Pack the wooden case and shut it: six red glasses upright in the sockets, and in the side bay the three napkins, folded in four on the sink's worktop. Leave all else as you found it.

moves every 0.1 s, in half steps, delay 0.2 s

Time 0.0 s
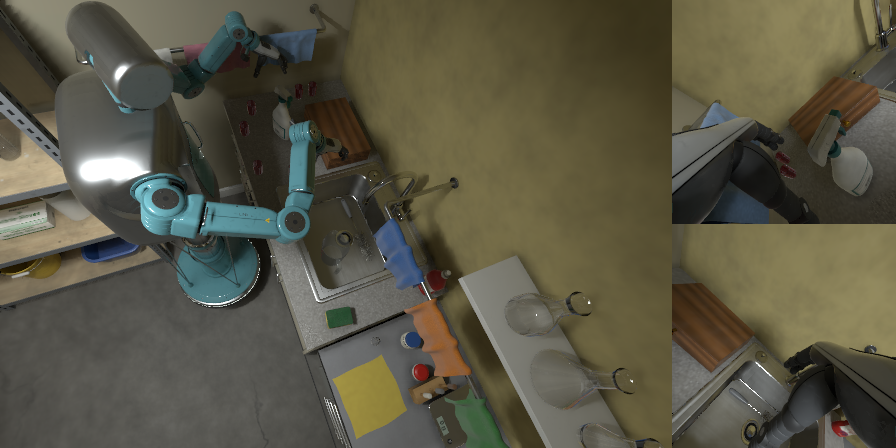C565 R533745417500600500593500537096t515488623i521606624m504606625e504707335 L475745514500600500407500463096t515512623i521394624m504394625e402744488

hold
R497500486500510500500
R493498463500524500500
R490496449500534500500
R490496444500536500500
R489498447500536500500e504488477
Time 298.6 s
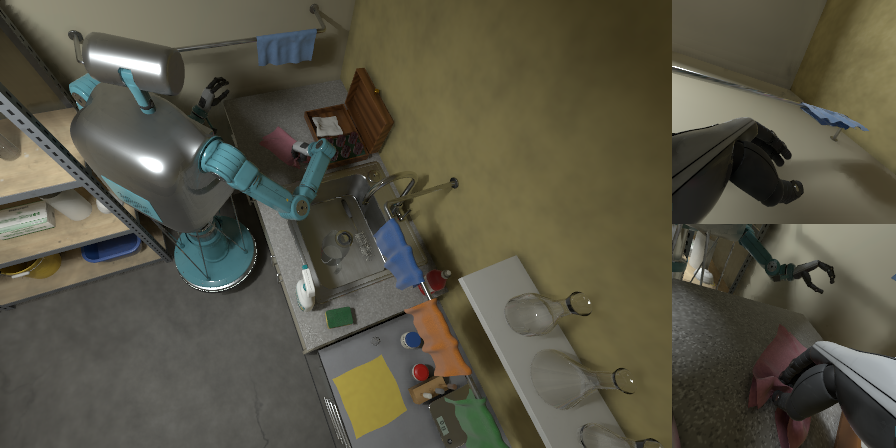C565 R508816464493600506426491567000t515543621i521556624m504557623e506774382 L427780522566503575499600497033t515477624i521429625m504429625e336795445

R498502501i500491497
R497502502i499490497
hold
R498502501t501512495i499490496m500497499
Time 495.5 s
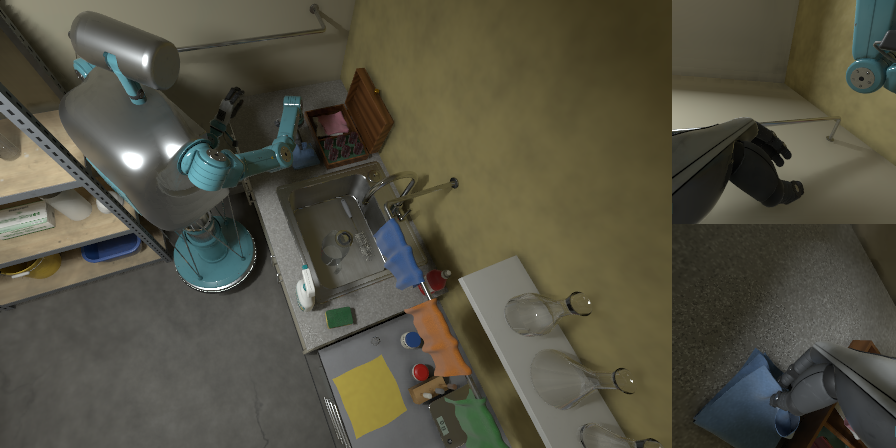C565 R510811477537573443484566574000t515539625i522552626m504551625e488751418 L445772503547511588494599491034t515478624i521429626m504429626e349782453

R500496496i500508499
R500496496
R502496495i500499500
R503496496t500501500
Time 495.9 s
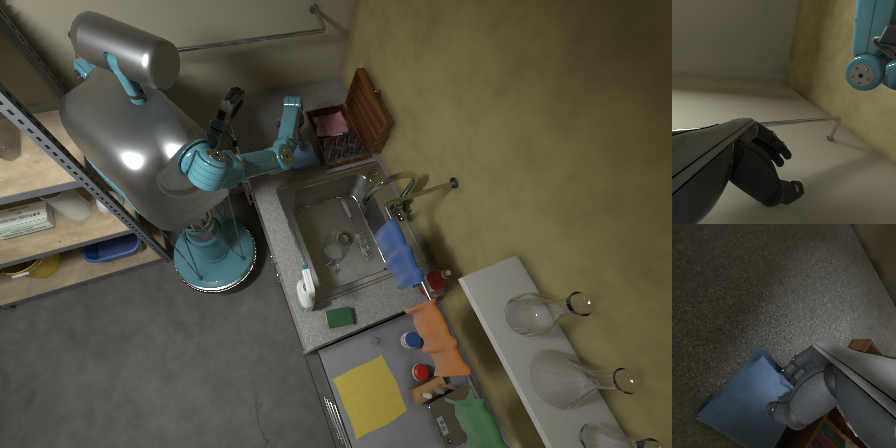C565 R510810476537573443484566574026t515526624i521568625m504567626e489751417 L445772503547511588494599491034t515478624i521429626m504429626e349782453

R500498500
R497498504
R496498509
R494498515
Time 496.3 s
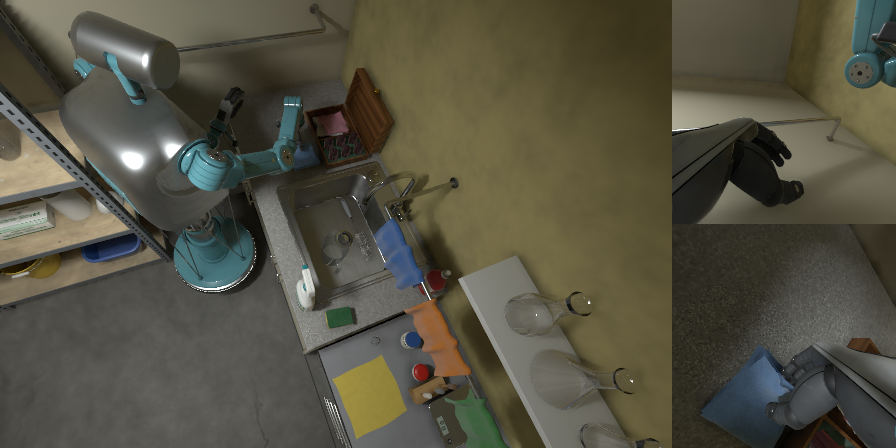C565 R510809475537573443484566574026t515526624i521567625m504567626e489751416 L445772503547511588494599491034t515478624i521429626m504429626e349782453

R491496521
R489494526
R490490528
R489486526
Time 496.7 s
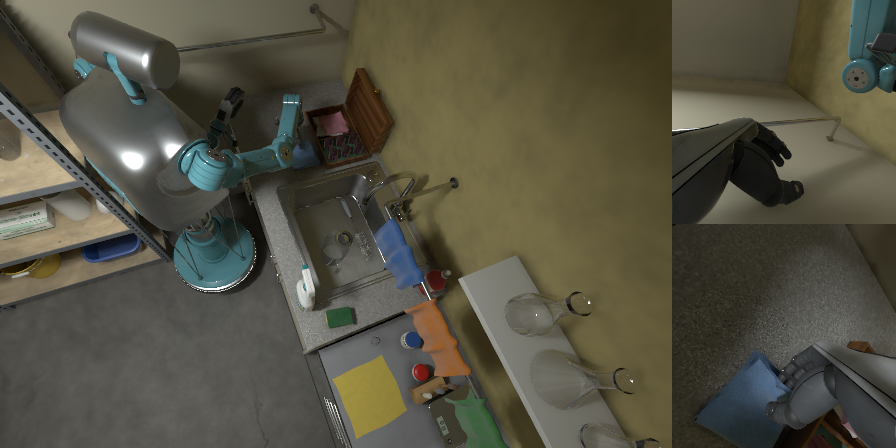C565 R509809478536573443484566574026t515527624i521567625m504567626e488750419 L445772503547511588494599491034t515478624i521429626m504429626e349782453

R490482524
R491478521
R494476517
R495478512
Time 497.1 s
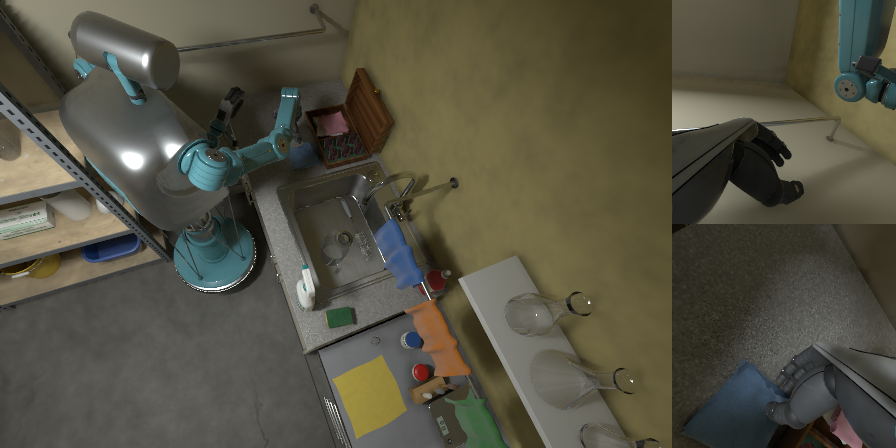C565 R507806484537573443484566573026t515527624i521567625m504567626e485746425 L445772503547511588494599491034t515478624i521429626m504429626e349782453

R497486504
hold
R500500500
hold
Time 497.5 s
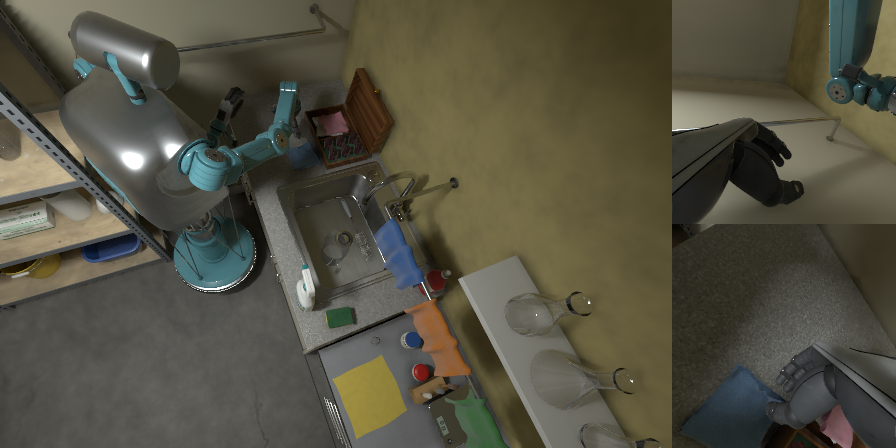C565 R505802486537573443484566574026t515527624i521567625m504567626e484743427 L445772503547511588494599491034t515478624i521429626m504429626e349782453

hold
R503498494504500503500
R507494487508498507500t500499500i500501500
R509490479514496508500
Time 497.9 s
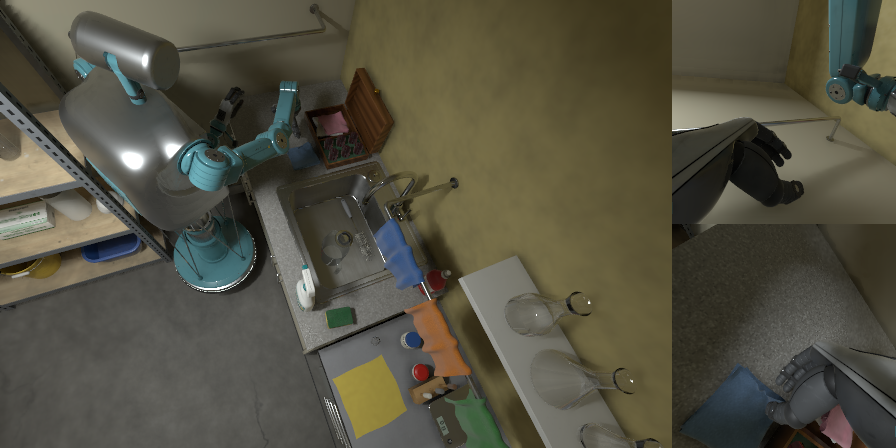C565 R505802486537573443484566574026t515527624i521567625m504567626e484743428 L445772503547511588494599491034t515478624i521429626m504429626e349782453

R511488474517496511500m500501500
R515484469521496513500t500499500
R517484465524496514500i500501500
R518488463525496516500m500501500
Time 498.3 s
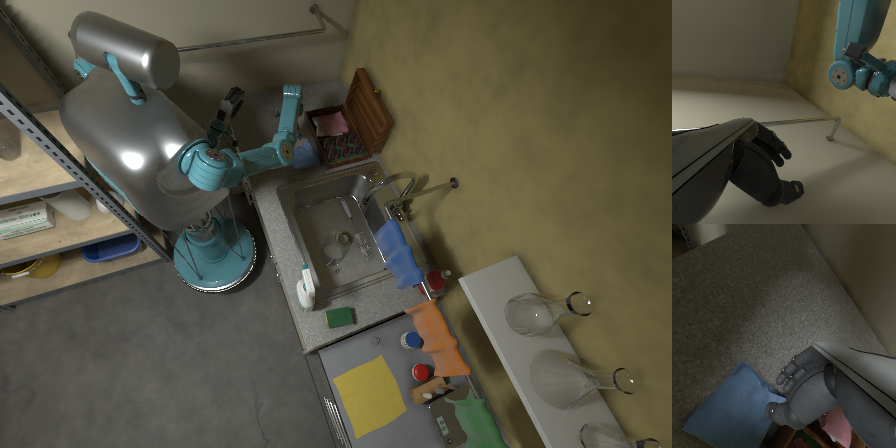C565 R507800483533580451478557579027t515526624i521568625m504568626e490749418 L445772503547511588494599491034t515478624i521429626m504429626e349782453

R517494461523496517500
R517502461523498517500
R516508459523498517500
R518512458523498517500
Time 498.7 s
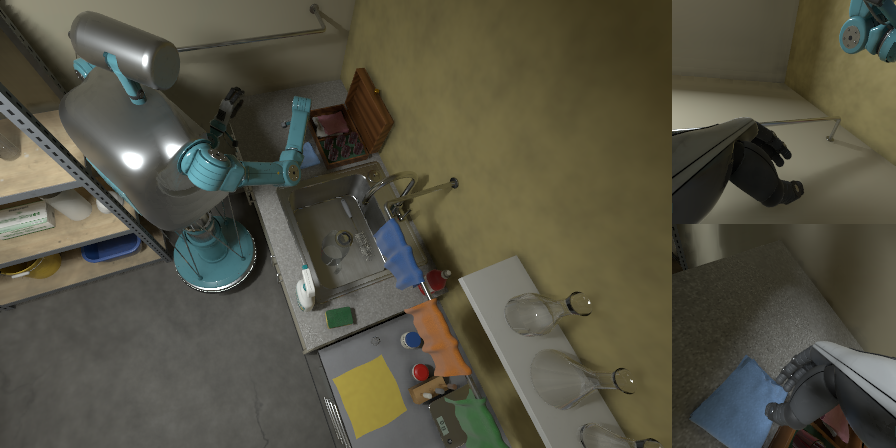C565 R510798476525591467470539587028t515525624i521569625m504569626e497755403 L445772503547511588494599491034t515478624i521429626m504429626e349782453

R520514457524498519500
R520514457524498519500
R519516460523498517500
R518524463520500516500
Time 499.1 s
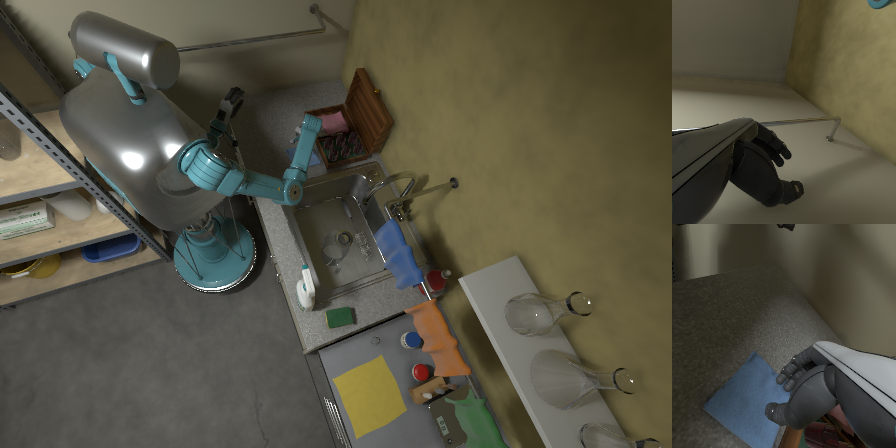C565 R513800468513598484465519592029t515525624i521569625m504569626e498760387 L445772503547511588494599491034t515478624i521429626m504429626e349782453

R516532466520500516500
R511538475518500513500
R508538482514500508500
R503536489507500505500
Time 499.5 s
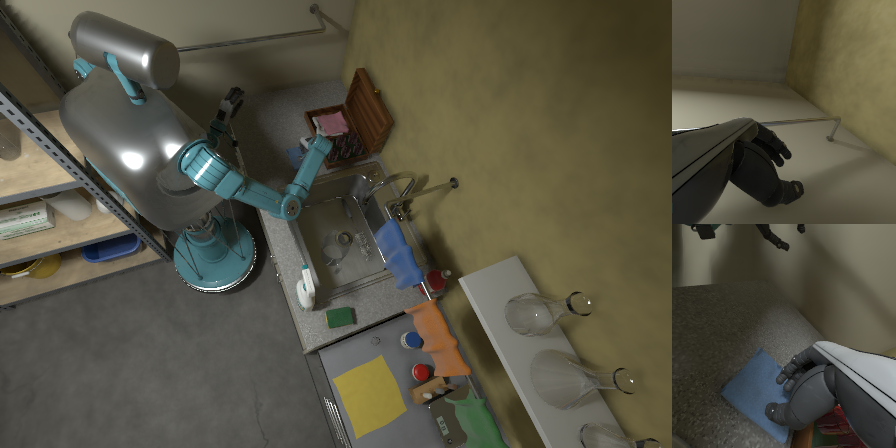C565 R516805460501600501463500593029t515525624i521569625m504569626e497762375 L445772503547511588494599491034t515478624i521429626m504429626e349782453

R502530495504500503500
R502522499
R502516499
R500510500
